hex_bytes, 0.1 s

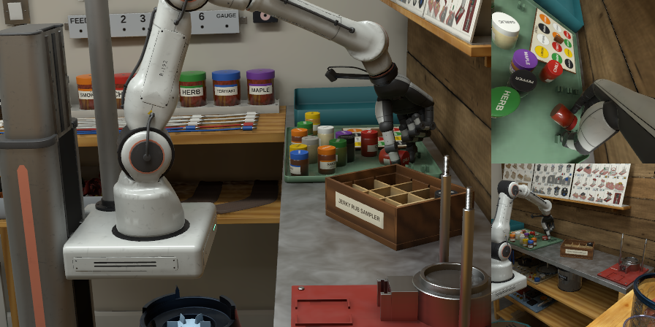R 347 475 1744, 8 96 -27, 64 16 75, 31, tips 22 30 177, 21 103 178, 9 62 105, -14 57 94, -31 55 85. Base. Camera 509, -1 26 96, 100 4 0

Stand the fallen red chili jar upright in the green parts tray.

8007FE808800800800C5F8008008008027EE800800800800800800800800800800800800800
